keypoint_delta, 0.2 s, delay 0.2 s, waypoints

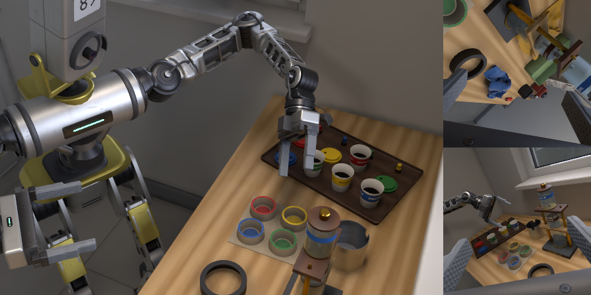R -232 635 573, 93 7 37, 35 14 -92, 110. L 163 787 852, -10 60 -79, 34 -73 -59, 110. Base. Camera 1025, 0 65 76, 100 0 0

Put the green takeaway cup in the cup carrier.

R500501500 L517528554510594537582534607 B500500500
